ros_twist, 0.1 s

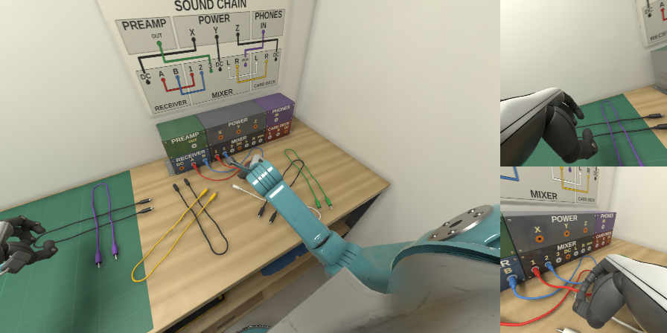R 549 -252 37, 55 29 -79, 47 -88 0, 0, tips 19 36 108, 20 45 104, 7 44 65. L 525 242 119, 38 -28 -88, -90 -32 -29, 12, tips 17 -28 107, 17 -66 108, 6 -44 74. Base. Head -31 45. Camera 150 -42 513, 61 -36 -71, -52 -86 0

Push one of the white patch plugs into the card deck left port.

right_twist: {linear: {x: 0.000, y: 0.000, z: 0.000}, angular: {x: 0.00, y: 0.00, z: 0.00}}
right_gripper: {position: 0.000}
right_thumb: {thumb_x: 0.000, thumb_y: 0.013, thumb_z: -0.017}
right_index: {index_x: 0.003, index_y: -0.011, index_z: -0.019}
right_middle: {middle_x: 0.001, middle_y: 0.014, middle_z: -0.011}
left_twist: {linear: {x: 0.000, y: 0.000, z: 0.000}, angular: {x: 0.00, y: 0.00, z: 0.00}}
left_gripper: {position: 0.012}
left_thumb: {thumb_x: 0.000, thumb_y: 0.000, thumb_z: 0.000}
left_index: {index_x: 0.000, index_y: 0.000, index_z: 0.000}
left_middle: {middle_x: 0.000, middle_y: 0.000, middle_z: 0.000}
cmd_vel: {linear: {x: 0.000, y: 0.000}, angular: {z: 0.00}}
head: {pan: 0.00, tilt: 0.00}
